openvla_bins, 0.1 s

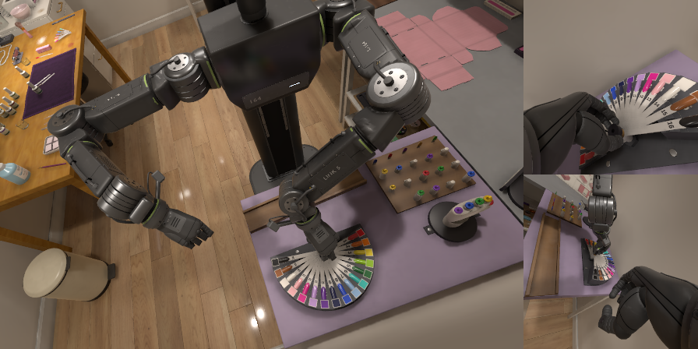R -148 142 654, 20 47 86, 90 25 -35, 6, tips 15 26 91, 15 53 92, 5 37 62, -8 34 56, -18 33 50. L 156 201 712, 20 47 86, -60 -64 49, 16, tips 13 -24 105, 20 -52 105, 5 -53 105, -8 -34 55, -18 -32 50. Base. Camera 809, -20 -47 -86

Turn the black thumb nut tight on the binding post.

128 128 128 128 128 128 18 128 128 128 128 128 128 128 128 128 128 128 128 128 128 128 128 128 128 136 146 160 0 128 128 128 128 128 128 128 128 128 128 128 128 128 128 128 128 128 128
